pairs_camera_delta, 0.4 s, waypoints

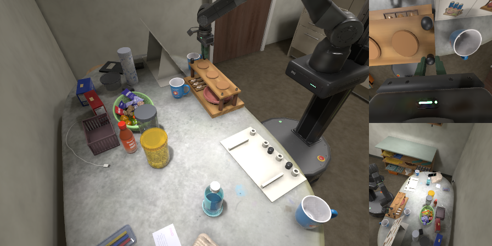R 117 -395 1180, 5 68 73, -41 -65 64, 23. Base. Camera 748, -5 -68 -73

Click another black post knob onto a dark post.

position x=+2 y=+8 z=+7 rotation rx=+0.0 ry=-0.1 rz=+0.1 grip=-23
